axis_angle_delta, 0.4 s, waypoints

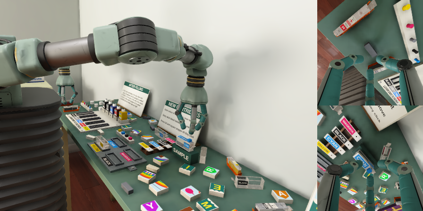R 592 -362 113, -1 1 -100, 38 -92 -1, 39, tips 0 -27 147, 24 13 146, -24 14 147. L 348 414 49, 0 -9 -100, 100 0 0, 32, tips 0 24 146, 21 -12 146, -21 -12 146. Base. Camera 64 -918 390, 55 79 -26, 83 -56 5

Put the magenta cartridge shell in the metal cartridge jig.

right position: 3.9 -3.2 -1.0; rotation: -0.01 -0.03 1.00 17.2; gripper: 3.9; thumb: 0.0 0.0 -0.1; index: 0.0 0.0 0.0; middle: 0.0 0.0 0.0
left position: 0.0 0.0 0.0; gripper: 3.3; thumb: 0.0 0.0 0.0; index: 0.0 0.0 0.0; middle: 0.0 0.0 0.0
base: -0.1 0.0 0.0
